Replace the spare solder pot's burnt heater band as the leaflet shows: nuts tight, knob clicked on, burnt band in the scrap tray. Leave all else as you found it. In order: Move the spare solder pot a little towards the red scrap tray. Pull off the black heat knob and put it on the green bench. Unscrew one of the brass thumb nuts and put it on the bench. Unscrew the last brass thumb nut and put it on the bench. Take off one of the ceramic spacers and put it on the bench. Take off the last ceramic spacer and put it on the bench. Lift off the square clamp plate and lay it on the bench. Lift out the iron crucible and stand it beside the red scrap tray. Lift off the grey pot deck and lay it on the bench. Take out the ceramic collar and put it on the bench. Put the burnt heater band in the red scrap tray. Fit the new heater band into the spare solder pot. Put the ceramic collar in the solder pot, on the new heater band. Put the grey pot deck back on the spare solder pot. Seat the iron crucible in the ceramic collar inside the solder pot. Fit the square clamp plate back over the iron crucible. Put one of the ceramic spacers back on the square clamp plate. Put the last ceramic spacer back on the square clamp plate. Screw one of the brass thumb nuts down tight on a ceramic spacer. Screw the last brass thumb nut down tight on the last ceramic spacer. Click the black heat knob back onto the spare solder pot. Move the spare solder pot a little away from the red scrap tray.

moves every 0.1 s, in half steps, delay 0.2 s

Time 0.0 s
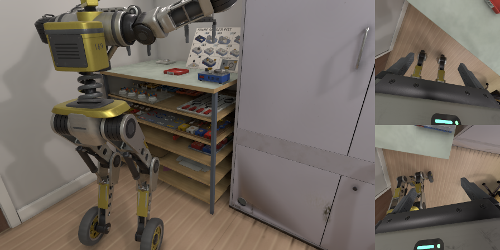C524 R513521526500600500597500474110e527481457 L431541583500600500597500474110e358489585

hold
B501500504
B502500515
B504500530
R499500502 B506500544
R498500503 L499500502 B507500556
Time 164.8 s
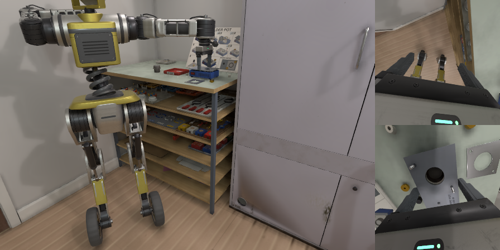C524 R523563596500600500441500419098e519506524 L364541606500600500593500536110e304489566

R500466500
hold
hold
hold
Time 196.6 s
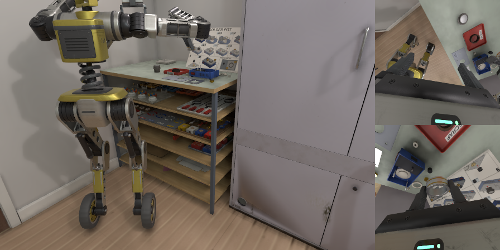C524 R507538620542590514468500595053e516508555 L427500602500600500599500516110e355461596

B490500465
R499500502 L499500502 B493500476
B497500488
R498500506 L498500503
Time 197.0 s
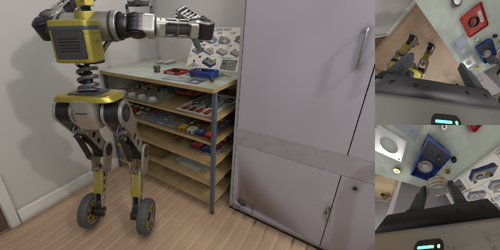C524 R517538599543590509480500598053e518508531 L436500591500600500600500503110e365461594

hold
hold
hold
hold
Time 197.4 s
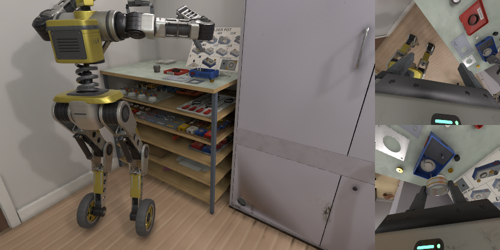C524 R518538598543590508481500598053e518508529 L436500591500600500600500502110e366461594

hold
R524516486500502500500
R548534472500504500500
R556550465500504500500
R545554472500504500500
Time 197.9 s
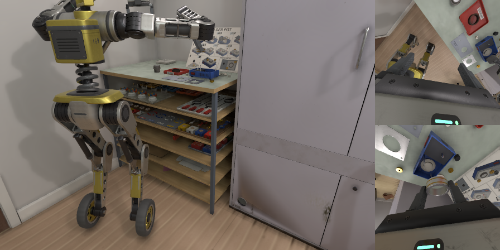C524 R520539597544590508482500598053e518508527 L436500591500600500600500502110e366461594

R527536486
R509512495
hold
R498500499
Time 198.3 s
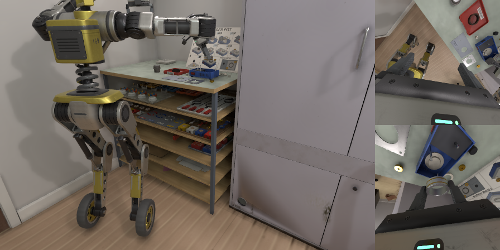C524 R529549592544590507485500599053e519505518 L436500591500600500600500502110e366461594

hold
hold
R497516500
R496532502
R496546502
